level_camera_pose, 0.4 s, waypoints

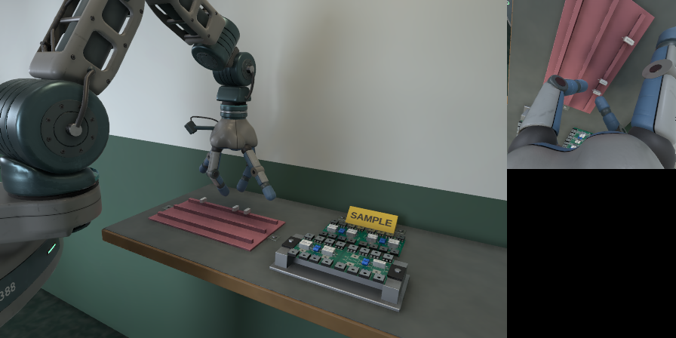R -41 257 769, 0 100 0, 75 0 66, 26, tips 0 -22 158, 124 0 138, 0 23 158, -124 0 138. Base. Camera 341, 1 27 96, 100 -3 0
R490564442500600500575500566026t500500500i500500500m500500500r500500500 B500500500

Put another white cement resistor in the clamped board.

R472567460500600500554500584026m500499500
